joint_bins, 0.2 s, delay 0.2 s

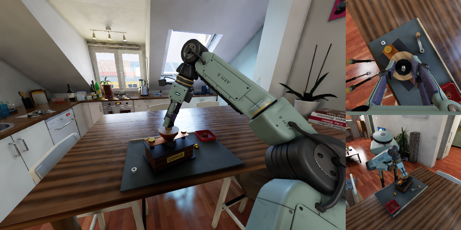R joints 42 121 -57 80 -48 105 -27, 656 133 185, 1 37 -93, 100 -2 0, 39. Torso joints 600. Base. Head 13 19. Camera 247 21 352, 92 21 -32, 22 -97 0

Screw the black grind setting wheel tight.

125 133 133 141 103 134 218 80 128 128 128 128 128 128
